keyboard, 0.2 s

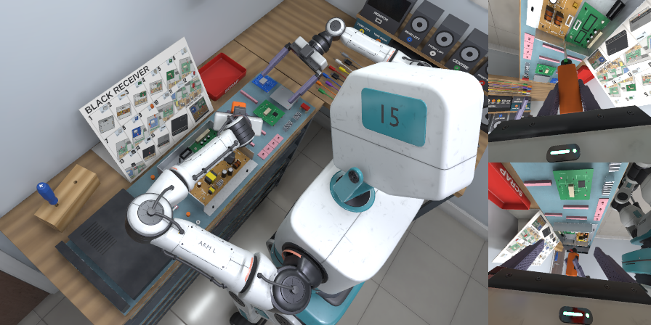R 241 905 810, -64 57 -52, 63 0 -77, 128. L 100 893 662, 6 71 71, -100 0 8, 42. Base. Camera 1109, 12 87 48, 99 -14 0

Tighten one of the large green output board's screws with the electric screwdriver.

L> a13 r5 w10 i1 e2 x10
